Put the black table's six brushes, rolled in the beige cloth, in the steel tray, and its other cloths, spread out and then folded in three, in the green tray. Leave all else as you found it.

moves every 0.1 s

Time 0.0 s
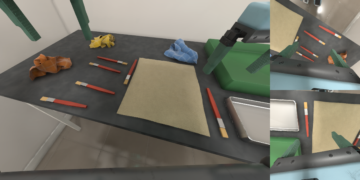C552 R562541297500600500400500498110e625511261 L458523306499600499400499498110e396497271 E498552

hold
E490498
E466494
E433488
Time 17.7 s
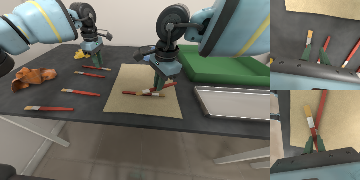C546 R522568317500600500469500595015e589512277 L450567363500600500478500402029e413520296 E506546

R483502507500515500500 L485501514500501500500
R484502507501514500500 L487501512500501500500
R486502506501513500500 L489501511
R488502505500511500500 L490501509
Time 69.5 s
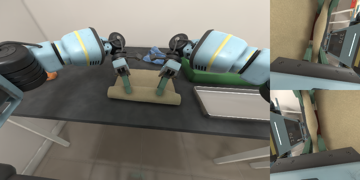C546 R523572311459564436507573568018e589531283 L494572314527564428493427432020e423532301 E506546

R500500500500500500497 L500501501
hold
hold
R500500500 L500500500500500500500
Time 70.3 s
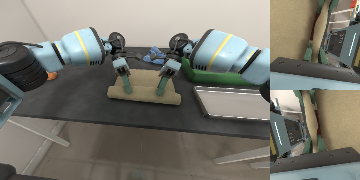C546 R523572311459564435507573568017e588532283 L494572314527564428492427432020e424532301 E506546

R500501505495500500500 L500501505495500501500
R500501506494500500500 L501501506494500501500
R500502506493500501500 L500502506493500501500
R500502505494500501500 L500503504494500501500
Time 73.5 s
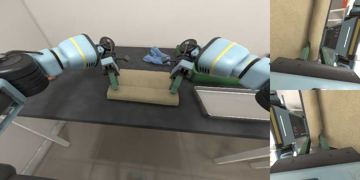C546 R538573313458554427506582557031e591537282 L479572319526553420494418443038e421538301 E506546

R505495508505500499500 L497496509505500500500e502491500
R504494510507500499510e497488500 L497494511507500500504e502488500
R503492511509500499500 L498492512509500499500
R503491512510500499503 L499491512510501499503
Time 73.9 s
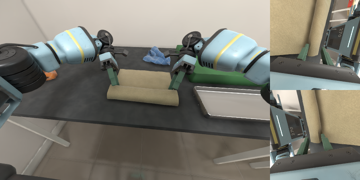C546 R540570318458562434507575566045e590533282 L478570324527562426493425434045e421534301 E506546

R503492510510500499500 L500491510510500499500
R501491507511500499507 L501491507511500499506
R499490503512500499500 L501490504512500499500
R497489500513500499506 L502489501513500499506
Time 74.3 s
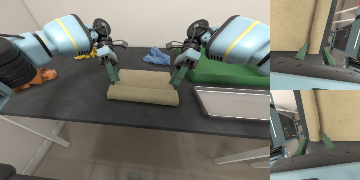C546 R540566320460573445508562578057e593527280 L479566327528573438492437422057e419528299 E506546

R495488499514500498500 L505488498514500498500
R493487498515500498506 L507487496515500498507
R492488496516500499500 L508487494516500498500
R491489495516500499506 L508488494517500498506
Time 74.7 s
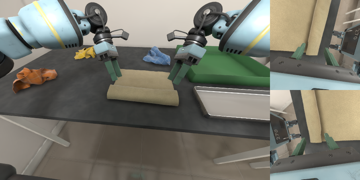C546 R537561319462585464509542590069e599521275 L482560325530585457490458410070e411521296 E506546

R491492495516500498500 L508491494516500499500e484483489
R491495496516500498500e513485486 L508495494515500499500
R492499496515501499500 L507498494515500498500
R492501495515500499500 L507500494515500498500
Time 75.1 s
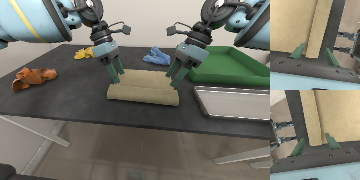C546 R533559317464592486511519598069e605514270 L485558322532592478489481402070e405515292 E506546

R492503494515500498500 L507502493516499499500
R491502493516500498503 L507503491516499499503
R491503492516500498500e510497491 L507502491516500498500
R492503492516501499500e510502493 L507502491516501498500e491497494
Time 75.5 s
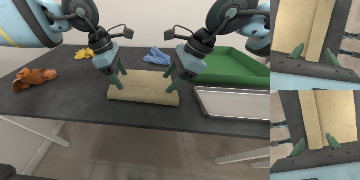C546 R529560314467594509510494599072e610512265 L488559319534594502490506401073e399512288 E506546

R492503493515500499500e509502494 L507502490515500498500e491503496
R492503493514500499500e506502496 L507503491513500498500e494507499
R493502494512500499500e504502497 L506502493511500499500e495503499
R494502495509500499503e503503499 L505501493510500499503
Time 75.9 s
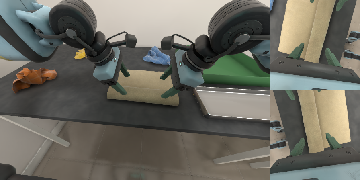C546 R526561311468591527510475596074e613513263 L491560315537591520490525404073e396513287 E506546

R496501496507500499500e501502500 L503501495507500499500
R498501498504500499500 L501501497504500500500e499504501
R499500499502500500500 L501501499502500500500
hold
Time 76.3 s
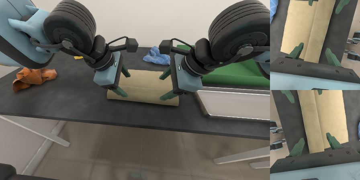C546 R525561310469589533510469595075e613514263 L492561313537589525490531405076e395514287 E506546

R500500500
hold
R500501500499500500503 L500500500499500500503
R499503501497500500500 L501503502497500501500
R498506503495500500503 L502506504495500501500
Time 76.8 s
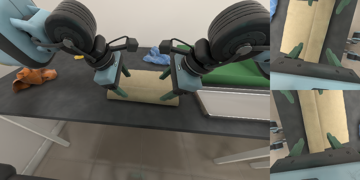C546 R524562310469590531510471595078e613514264 L492561314537590524490529405079e396514288 E506546

R497510505491500501500 L504510506492500501500
R497513506489500501503 L505513507489500501505
R497513505490500501500 L504514506489500501500
R498513504491500501500 L503513505491500501500
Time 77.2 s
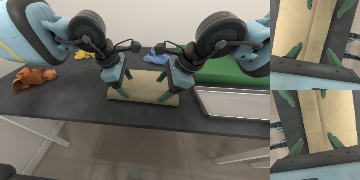C546 R523567312468593518511485598083e610517267 L494566316535593510490515402084e400518291 E506546

R499513502493500501500 L502513502494500500500
R500513501496500501500 L500513501496500500500
R500513500497500500500 L500513501497500500500
R500513500497500500500 L500513500497500500500
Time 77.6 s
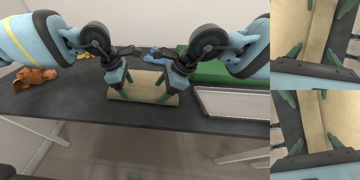C546 R523572313467594510511493599083e609521270 L494572317535594503490507401084e402522293 E506546

R500512500497500500500 L500512500497500501500
R500511500498500500500 L500511500
R500508500499500500500 L500508500499500500500
R500505500 L500505500
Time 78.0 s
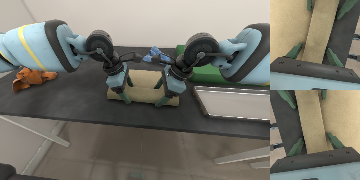C546 R523577313467594507511496599083e608524271 L494577317534594500489504401084e402524294 E506546

L500502500
R500501500
hold
R500500500500500500497 L500500500500500500497
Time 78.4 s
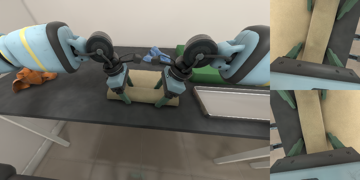C546 R523578313467594507511496599083e608524271 L494577317534594500489504401084e402525294 E506546

hold
L500500500500500500497
R500500500500500500497
L500500500500500500497
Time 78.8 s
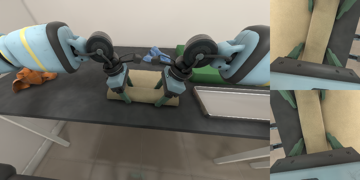C546 R523578313467594507511496599077e608524271 L494577317534594500489504401078e402525294 E506546

R500500500500500500497
L500500500500500500497
R500500500500500500497
L500500500500500500497
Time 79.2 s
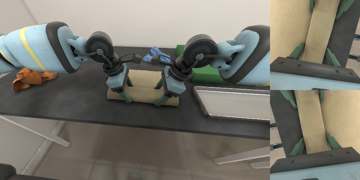C546 R523578313467594507511496599071e608524271 L494577317534594500489504401072e402525294 E506546

hold
R500500500500500500497 L500500500500500500497
hold
R500500500500500500497 L500500500500500500497
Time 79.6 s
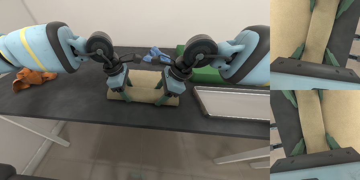C546 R523578313467594507511496599068e608524271 L494577317534594500489504401066e402525294 E506546

hold
R500500500500500500497 L500500500500500500497
hold
R500500500500500500497
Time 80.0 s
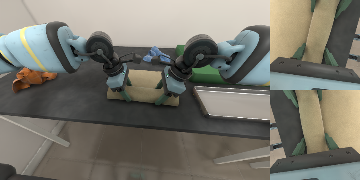C546 R523578313467594507511496599062e608524271 L494577317534594500489504401060e402525294 E506546

hold
R500500500500500500497 L500500500500500500497
hold
R500500500500500500497 L500500500500500500497
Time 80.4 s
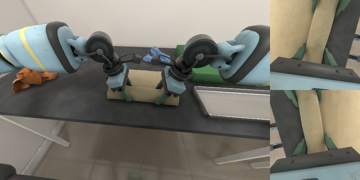C546 R523578313467594507511496599056e608524271 L494577317534594500489504401057e402525294 E506546

hold
hold
hold
R500500500500500500497 L500500500500500500497
hold
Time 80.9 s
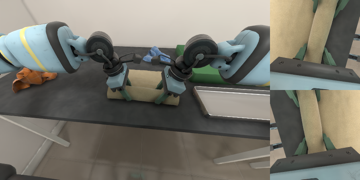C546 R523578313467594507511496599050e608524271 L494577317534594500489504401051e402525294 E506546

R500500500500500500497 L500500500500500500497
hold
R500500500500500500497 L500501501500500500497
hold
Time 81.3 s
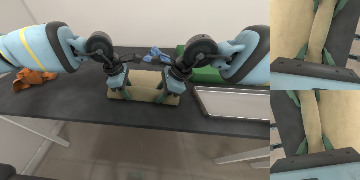C546 R523578313467594507511496599046e608524271 L494577317535594500489504401049e402525294 E506546

L500501500
R500501500499500500497 L500501500499500500497
hold
R500501500500500500497 L499501500500500500497
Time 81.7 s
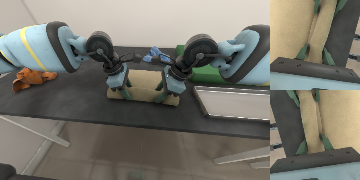C546 R523577313466594507511496599044e608524271 L494577317535594499489503401048e402525294 E506546

R500501500
hold
L500501500
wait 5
R500500500497500500500e498497501 L500500500497499501500
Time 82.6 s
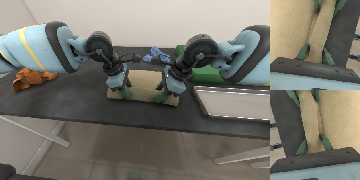C546 R523578313466594507511496599044e608524271 L494577317535594499489503401047e402525294 E506546

R500499500494500501500 L500499499494499501500
R500498501491500501500 L500499499491500501500
R500497501489500501500 L500498498489500501500
R500496501487500501500 L500497498487500501500
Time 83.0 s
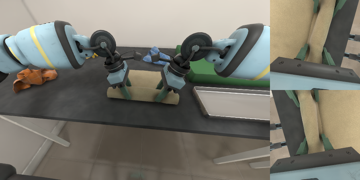C546 R523577314465593493510511599044e606525273 L494576317533593486490489401047e404526295 E506546

R500496501487500502500 L500496498486500501500
R500497501487500502500 L499497498487500501500
R500497500487500501500 L500497498487501501500e510503504
R500497500487500501500 L500497499487501501500
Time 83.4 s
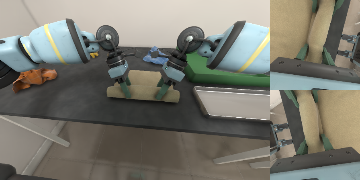C546 R523575314463589474510531594044e602528276 L494575316531589467490469406047e409528297 E506546

R500497500487500501500 L500497500487500502500
R500497499487500501497 L500497499486500502497
R500497499486500501500 L500497499486500501500
R500498499486500502500e487504507 L500498500486500501500
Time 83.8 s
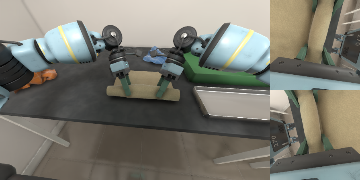C546 R523574313461581456509551586043e596531279 L494573316529581449491450414047e415531299 E506546

R499498500486500502500 L500498500486500501500
R499497500485501501500 L500498499485500501500
R499498500484500501500 L500498500484500502500
R500498500484500502500 L500498500483500502500
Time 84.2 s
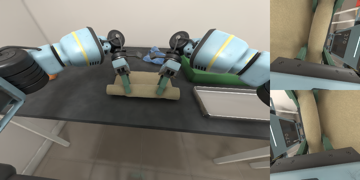C546 R523573313460568439507569572043e589534283 L494572316527568431492430429047e422535301 E506546

R500498500483500502500 L501498500483500502500
R500498500484500502500 L501499500484500502500
R500499500486500502500 L500499500486499501500
R500499500489500501500 L500499500489499501500
